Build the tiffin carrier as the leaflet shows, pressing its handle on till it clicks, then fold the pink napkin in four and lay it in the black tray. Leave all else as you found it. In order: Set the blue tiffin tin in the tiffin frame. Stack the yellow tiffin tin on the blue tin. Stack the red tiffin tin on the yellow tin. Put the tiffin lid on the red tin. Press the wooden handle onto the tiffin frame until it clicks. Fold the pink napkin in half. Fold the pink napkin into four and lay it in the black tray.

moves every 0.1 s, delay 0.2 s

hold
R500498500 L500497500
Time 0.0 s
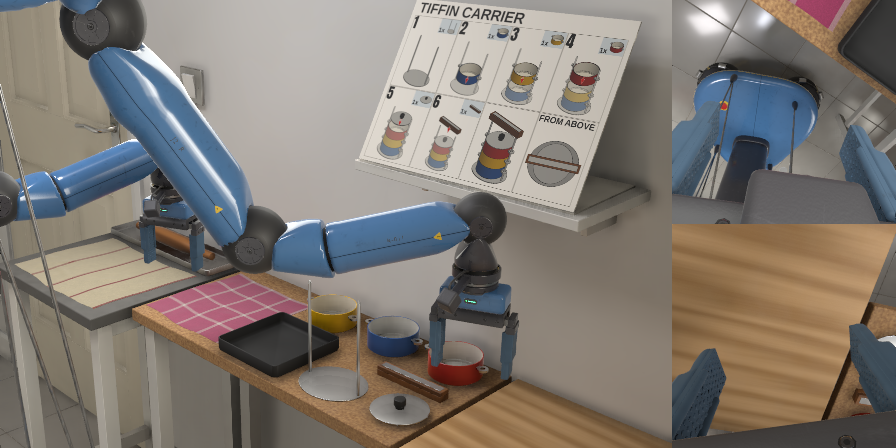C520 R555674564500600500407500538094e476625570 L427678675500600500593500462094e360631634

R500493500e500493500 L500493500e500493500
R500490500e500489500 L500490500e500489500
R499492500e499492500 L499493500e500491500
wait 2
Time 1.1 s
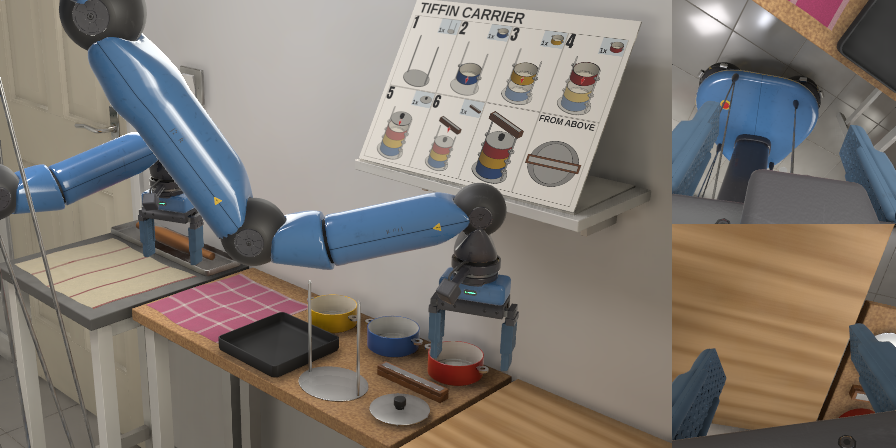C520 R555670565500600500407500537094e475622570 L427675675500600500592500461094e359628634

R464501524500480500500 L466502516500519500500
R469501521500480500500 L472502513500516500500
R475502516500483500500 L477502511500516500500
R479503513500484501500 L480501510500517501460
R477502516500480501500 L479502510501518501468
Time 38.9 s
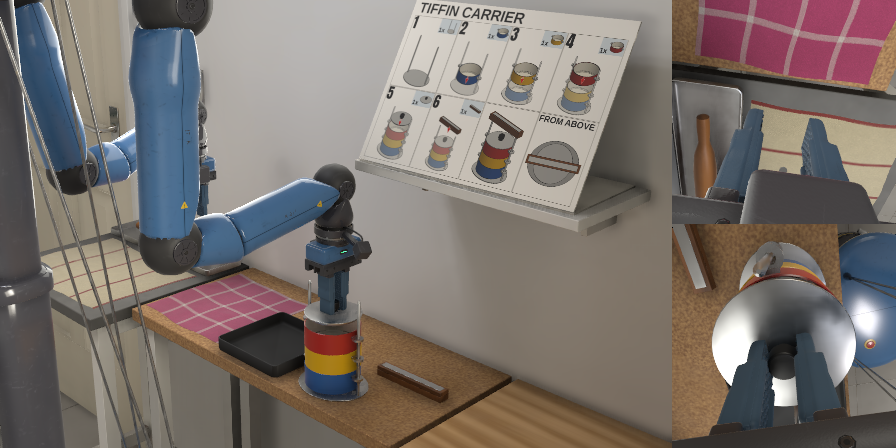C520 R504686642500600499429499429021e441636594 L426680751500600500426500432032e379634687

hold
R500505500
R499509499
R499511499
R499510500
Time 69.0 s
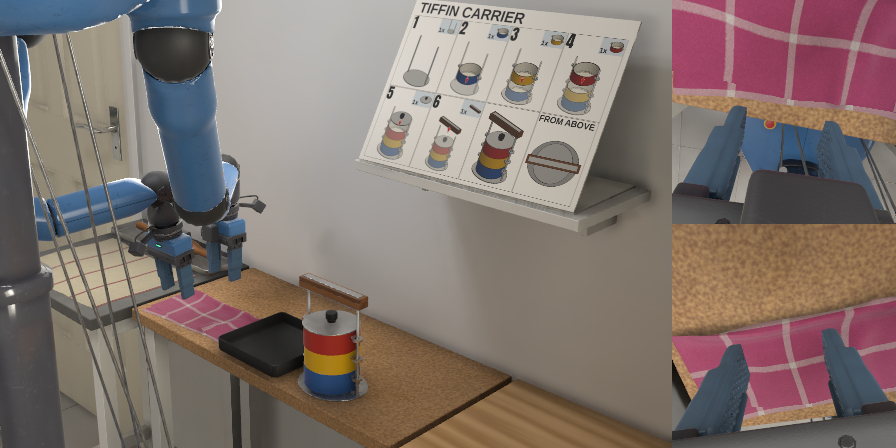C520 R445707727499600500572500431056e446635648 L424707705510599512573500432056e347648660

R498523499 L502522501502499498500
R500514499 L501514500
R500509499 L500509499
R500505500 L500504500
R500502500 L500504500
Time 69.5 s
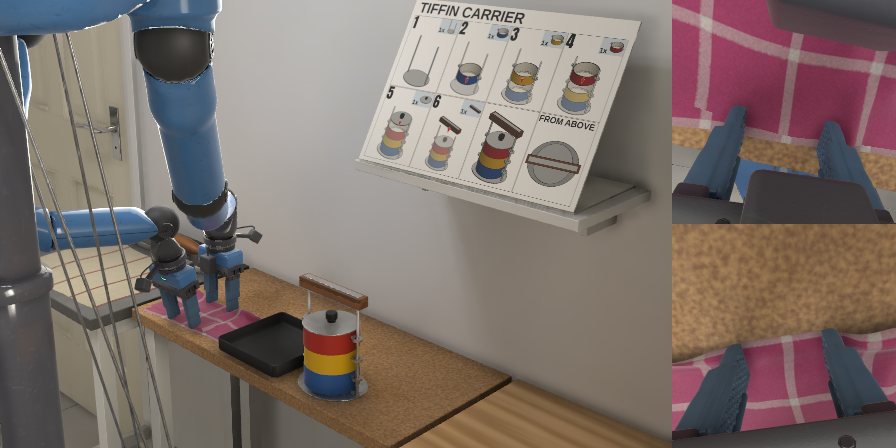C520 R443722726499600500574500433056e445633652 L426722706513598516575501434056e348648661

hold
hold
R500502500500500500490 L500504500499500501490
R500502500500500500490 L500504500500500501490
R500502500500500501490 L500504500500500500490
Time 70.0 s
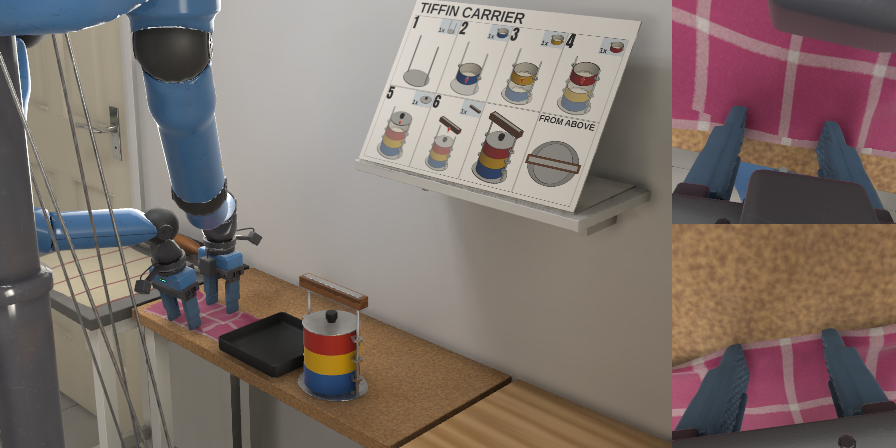C520 R443723726500600500574500433056e445632653 L426723706514598516575500434056e348648661

R500502500500500501490 L499504500500500500490
R500502500500500500490 L499504500500500501490
R500502500500500500490 L499504500500500501490
L499504500500500500490
hold
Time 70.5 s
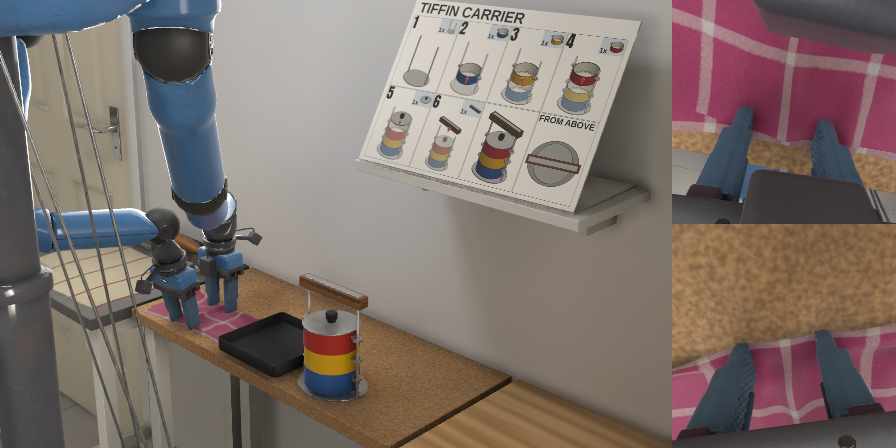C520 R443723726500600500574500433047e445632653 L426723705514598516575500434046e348648661

L499504500500500501490
R500502500500500500490 L499504500499500501490
R500502500500500500490 L499504501499500500490
R500502500500500500490 L498504501500500500490
R500502500500500500490 L499504501500500501490
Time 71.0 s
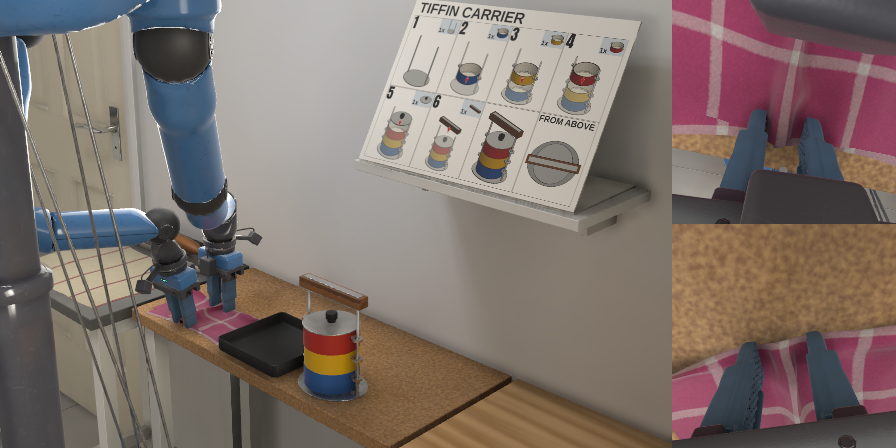C520 R443723726500600500574500433028e445632653 L426723705514598516575500434027e348648661

R500502500500500500490
R500502500500500500491
R500502500500500501492 L498504500500500500491
R501502500500500501495 L498504500500500500491
R501502500500500500495 L499504500500500500495
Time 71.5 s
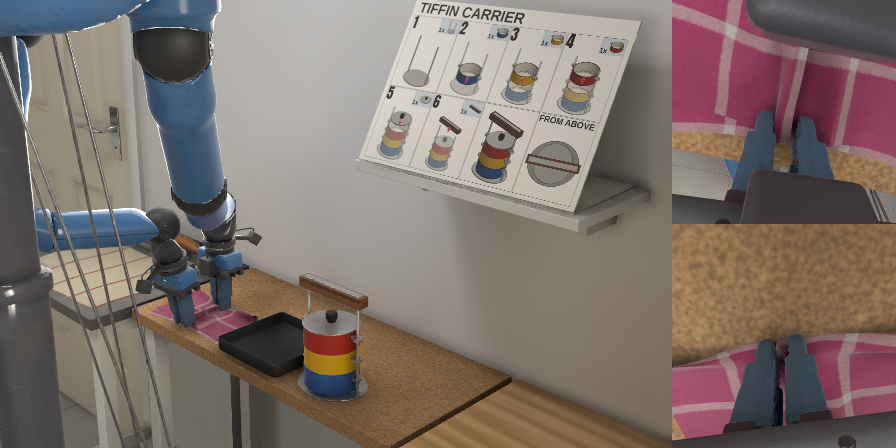C520 R443723725500600500574500433009e445632652 L426723706514598516575500434011e349648661

L499504500500500501495
L499504500500500501495
L499504500499500500495
L499504500499500500495
L499504500500500501495
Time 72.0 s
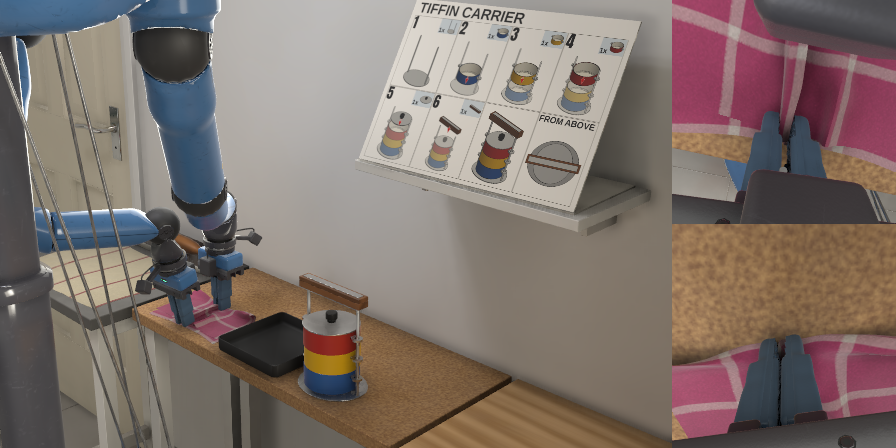C520 R443723725500600500574500433006e445632652 L426723706514598516575501434009e348648661

hold
hold
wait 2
R501496501 L499497499
R501487500 L500488499499500500500
R503472498 L503473498
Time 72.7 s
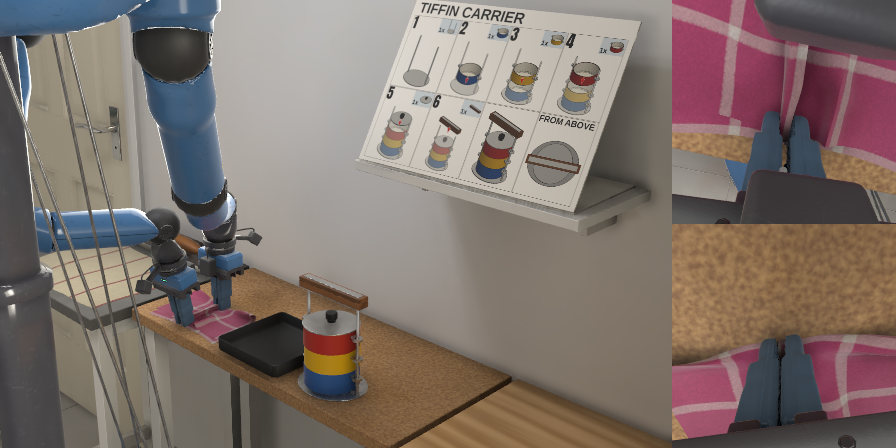C520 R443723725500600500574500433006e445632652 L426723706513598516575501434009e349648661

R507460495 L506461495499500500500
R513456489500501501500 L511456490498501501500
R518456485500502502500 L516456487497503501500
R524460482499502502500 L521460483497503501500
R529465478499502503500 L526466480496503501500
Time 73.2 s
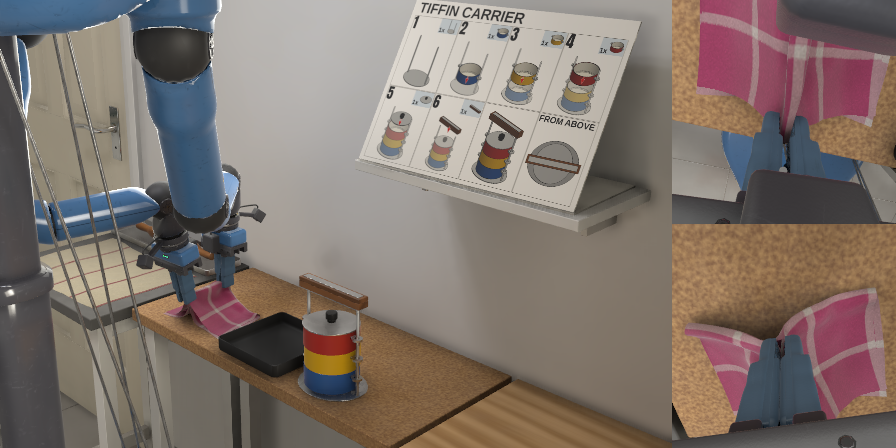C520 R446707723499600501574501433005e447638643 L429707703514598514575499434009e348648662

R532470475499503503500 L530471476495504501500
R534475471499503503500 L532476472495503500500
R536483468 L533484469495502499500
R537491465500501502500 L534492466494502498500
R537498464500500503500 L535499465493501497500
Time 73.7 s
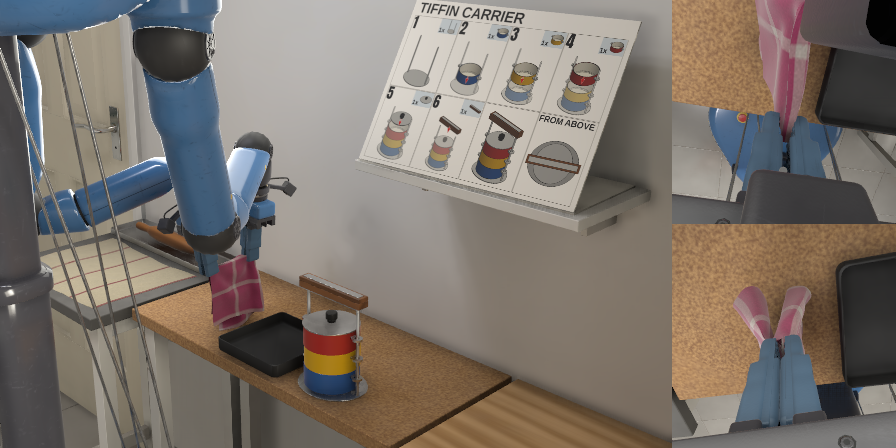C520 R462688711494600501570505429005e452643632 L444688691513599507571495429009e361650669

R536504463500500503500 L535504465493501497500
R536507463499501502500 L535507464491501498500
R535508464499501502500 L535508464489501498500
R533509466499501502500 L533509467489501498500
R530509470499501502500 L530509470489501499500
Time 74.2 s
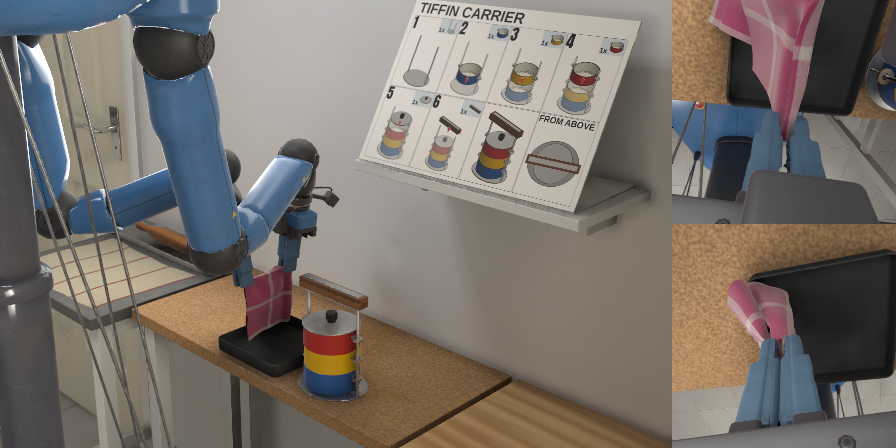C520 R482688691488599501569509428005e456647619 L463688672517598494569484429009e376650671

R522507478 L522507478491500499500
R513505486 L513505487495500499500
R506502494500500500500 L506502494
L501501499499500500500
hold
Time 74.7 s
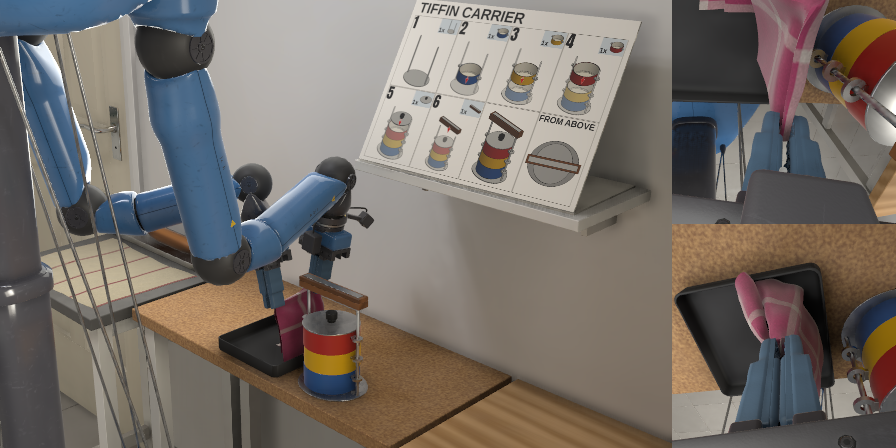C520 R496692677485599501568511427005e458648613 L477692658518596478568472432009e387648670

hold
hold
hold
hold
hold
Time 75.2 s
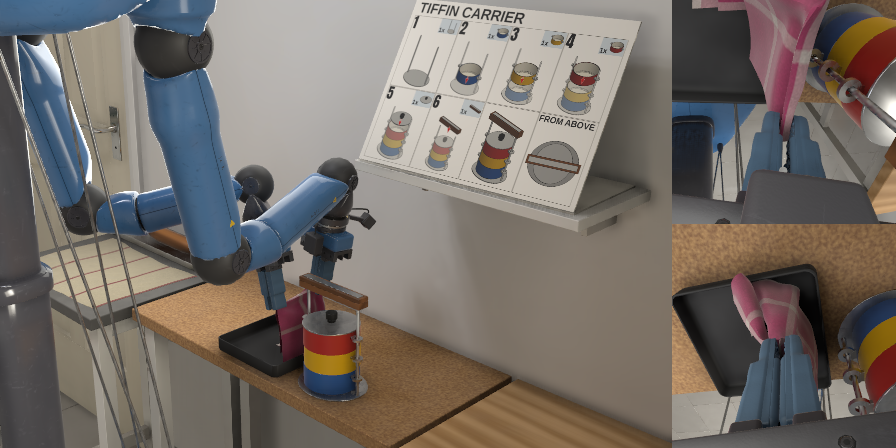C520 R497692676485599501568511427005e458648613 L478692657518596476567471432009e388648670

hold
hold
hold
hold
R500499500 L500499500
